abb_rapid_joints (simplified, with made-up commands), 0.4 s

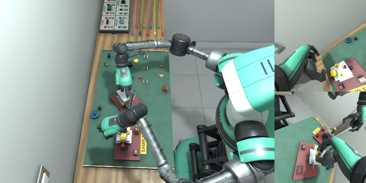R joints 92 42 -66 70 114 -94 -69, 554 -183 146, 0 0 -100, -20 98 0, 19, tips 15 30 124, 24 64 126, 6 63 125, -10 41 60, -22 41 55. L joints 95 28 -62 89 55 -94 51, 606 80 213, 0 0 -100, -100 0 0, 38, tips 15 -10 114, 15 -83 115, 6 -43 74, -10 -41 66, -22 -39 60. Torso joints 217. Base. Camera 488 522 1157, 2 -57 -82, -100 -2 0
T_ROB_R: MoveAbsJ [91.7,41.6,-65.6,70.5,113.6,-94.3,-68.7], v10, fine, tool0;
T_ROB_R: g_MoveTo 19.1;
T_ROB_R: Set_thumb [14.8,29.7,124.1];
T_ROB_R: Set_index [23.7,64.1,125.6];
T_ROB_R: Set_middle [6.3,63.5,125.2];
T_ROB_R: Set_ring [-10.0,41.5,60.1];
T_ROB_R: Set_little [-22.2,40.6,54.7];
T_ROB_L: MoveAbsJ [95.1,28.2,-62.5,89.4,54.5,-94.1,51.4], v10, fine, tool0;
T_ROB_L: g_MoveTo 37.8;
T_ROB_L: Set_thumb [15.3,-10.3,114.1];
T_ROB_L: Set_index [15.1,-82.9,114.9];
T_ROB_L: Set_middle [6.3,-43.4,74.2];
T_ROB_L: Set_ring [-9.8,-40.7,66.3];
T_ROB_L: Set_little [-21.5,-38.8,59.7];
Set_torso [217.0];
Set_base [0.0,0.0,0.0];

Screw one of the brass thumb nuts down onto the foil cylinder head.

T_ROB_R: MoveAbsJ [95.6,32.1,-68.7,56.5,114.6,-108.9,-91.5], v150, fine, tool0;
T_ROB_R: g_MoveTo 18.7;
T_ROB_R: Set_thumb [15.0,29.7,124.0];
T_ROB_R: Set_index [23.7,64.0,125.6];
T_ROB_R: Set_middle [6.3,63.1,125.1];
T_ROB_R: Set_ring [-10.0,41.5,63.3];
T_ROB_R: Set_little [-22.3,40.6,57.0];
T_ROB_L: MoveAbsJ [95.3,28.1,-62.4,89.4,54.6,-94.2,51.4], v10, fine, tool0;
T_ROB_L: g_MoveTo 37.9;
T_ROB_L: Set_index [15.1,-82.5,115.0];
T_ROB_L: Set_middle [6.3,-43.6,73.6];
T_ROB_L: Set_ring [-9.8,-40.8,66.3];
T_ROB_L: Set_little [-21.3,-38.8,59.7];
Set_base [0.1,0.1,0.0];
